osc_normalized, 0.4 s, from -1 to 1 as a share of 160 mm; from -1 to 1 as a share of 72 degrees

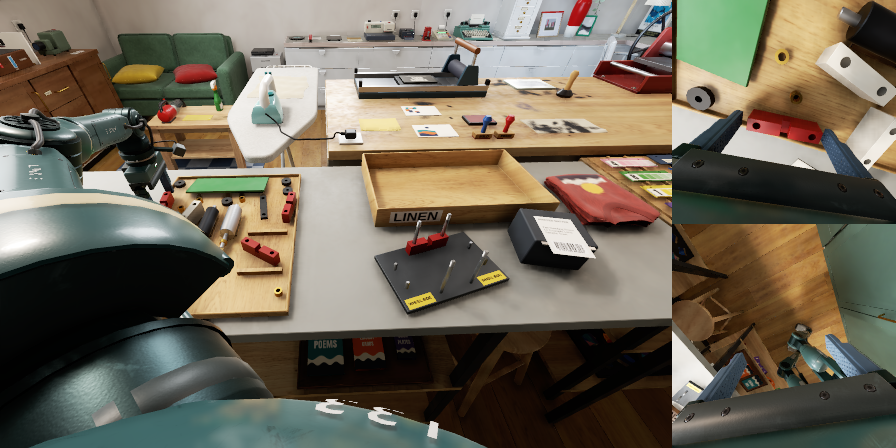R 319 -362 1094, -1 0 -100, -85 -53 1, 110. L 234 785 876, -1 0 -100, -63 -78 1, 110. Base. Head 41 42. Camera 92 55 1329, 56 49 -67, 66 -75 0

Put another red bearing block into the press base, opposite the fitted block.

[0.000, 0.000, 0.000, 0.000, 0.000, 0.000, -1.00, 0.000, -0.001, -0.002, 0.000, 0.000, 0.000, -0.63, 0.000, 0.000, 0.000, 0.000, 0.000]
